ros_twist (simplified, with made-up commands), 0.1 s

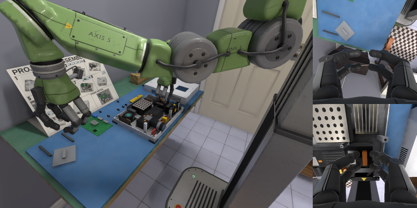R 395 -24 82, 2 1 -100, 0 -100 -1, 22, tips 18 -19 147, 18 19 146, -18 19 146, -18 -19 146. L 412 476 218, 0 0 -100, -96 -27 0, 16, tips 18 16 131, 18 -16 131, -18 -16 130, -18 16 130. Base. Camera 55 627 506, 43 -73 -53, -84 -54 6

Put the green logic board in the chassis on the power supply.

right_twist: {linear: {x: 0.000, y: 0.000, z: 0.078}, angular: {x: 0.00, y: 0.00, z: 0.00}}
right_gripper: {position: 0.023}
right_thumb: {thumb_x: 0.000, thumb_y: 0.000, thumb_z: 0.000}
right_index: {index_x: 0.000, index_y: 0.000, index_z: 0.000}
right_middle: {middle_x: 0.000, middle_y: 0.010, middle_z: 0.004}
right_ring: {ring_x: 0.000, ring_y: 0.000, ring_z: 0.000}
left_twist: {linear: {x: 0.000, y: 0.000, z: 0.000}, angular: {x: 0.00, y: 0.00, z: 0.00}}
left_gripper: {position: 0.016}
left_thumb: {thumb_x: 0.000, thumb_y: 0.000, thumb_z: 0.000}
left_index: {index_x: 0.000, index_y: 0.000, index_z: 0.000}
left_middle: {middle_x: 0.000, middle_y: 0.000, middle_z: 0.000}
left_ring: {ring_x: 0.000, ring_y: 0.000, ring_z: 0.000}
cmd_vel: {linear: {x: 0.000, y: 0.000}, angular: {z: 0.00}}
